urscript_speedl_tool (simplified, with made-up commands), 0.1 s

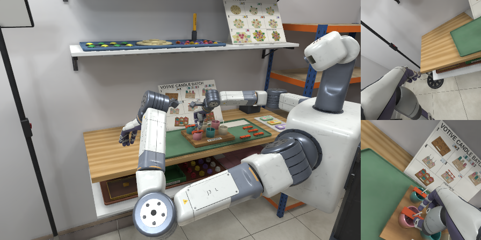R 110 572 1260, -1 100 0, -40 -1 92, 7, tips 15 31 124, 15 64 125, 7 43 72, -10 40 64, -21 39 58. L -138 440 780, 0 100 0, 73 0 -68, 96, tips 15 12 123, 21 -106 124, 4 -106 125, -12 -107 122, -28 -104 102. Base. Camera 675, 1 39 92, 100 -2 0

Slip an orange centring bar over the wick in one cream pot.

right: speedl(in_tool([-0.130, -0.026, -0.110, 0.00, 0.00, 0.00]), a=5)
right: rq_move(228)
right: set_thumb([0.000, 0.000, 0.000])
right: set_index([0.000, 0.000, 0.000])
right: set_middle([0.000, 0.000, 0.000])
right: set_ring([0.000, 0.000, 0.000])
right: set_little([0.000, 0.000, 0.000])
left: speedl(in_tool([0.000, 0.000, 0.000, 0.00, 0.00, 0.00]), a=5)
left: rq_move(0)
left: set_thumb([0.000, 0.000, 0.000])
left: set_index([0.000, 0.000, 0.000])
left: set_middle([0.000, 0.000, 0.000])
left: set_ring([0.000, 0.000, 0.000])
left: set_little([0.000, 0.000, 0.000])
set_base([0.000, 0.000, 0.00])
